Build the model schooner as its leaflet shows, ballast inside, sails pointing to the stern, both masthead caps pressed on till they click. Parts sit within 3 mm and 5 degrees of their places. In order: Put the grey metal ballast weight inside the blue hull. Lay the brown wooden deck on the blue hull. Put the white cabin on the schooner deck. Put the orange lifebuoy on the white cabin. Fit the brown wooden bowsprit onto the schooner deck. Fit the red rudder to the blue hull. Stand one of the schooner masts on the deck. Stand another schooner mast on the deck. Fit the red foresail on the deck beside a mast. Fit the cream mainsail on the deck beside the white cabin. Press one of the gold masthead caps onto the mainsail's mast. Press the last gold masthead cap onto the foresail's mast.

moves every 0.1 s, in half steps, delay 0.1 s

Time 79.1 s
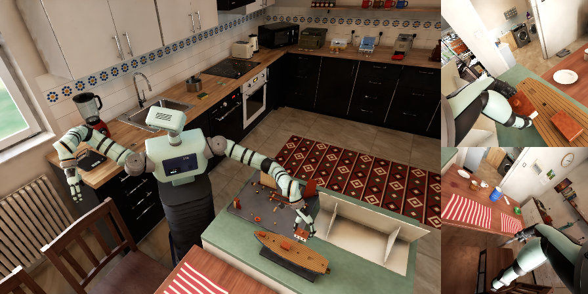C536 R336696446500600500529500404080t513490603i518589604m503590605e309675535 L572754426483595473420503559047t515491606i519430606m503432607e549736522

L505500485
L510500472
L513500456
L517504444
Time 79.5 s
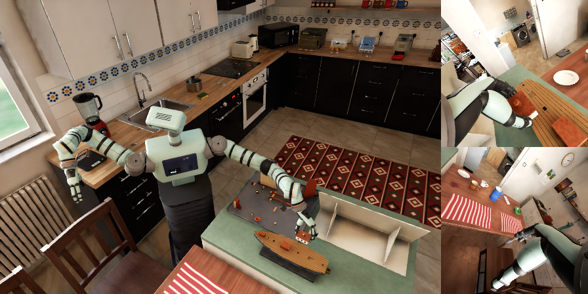C536 R336696446500600500529500404080t513490603i518589604m503590605e309675535 L574754421482595473420502560047t515491606i519430606m503432607e545734515

L519508439500498500500
L517514444
L512522460
L506526481
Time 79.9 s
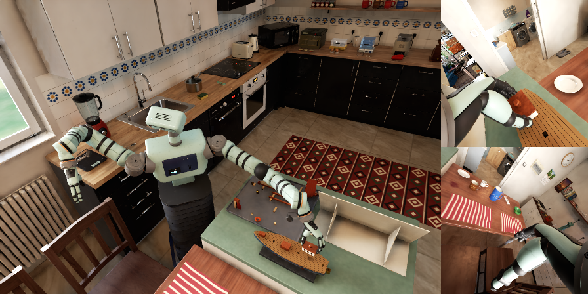C536 R336696446500600500529500404080t513490603i518589604m503590605e309675535 L578757410481595473419501559047t515491606i519430606m503432607e537729502

L501526496
L501520503
L501512504
L499504504
